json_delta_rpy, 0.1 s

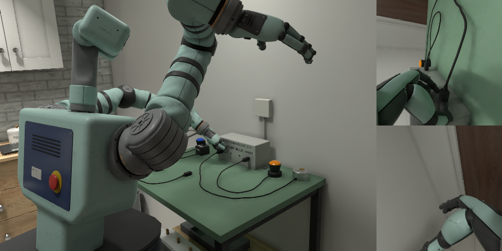R 226 -444 434, 86 -6 -51, -19 -96 -21, 81, tips 13 -10 103, 18 89 104, 3 90 105. L 679 -9 41, 56 -18 -81, 32 95 0, 13, tips 15 -21 91, 14 -57 92, 6 -37 59. Base. Camera -306 -647 424, 75 62 -22, 63 -78 -6

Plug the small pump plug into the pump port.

{"left": {"position": {"x": -8.0, "y": 2.9, "z": 7.7}, "grip": 0.19}}
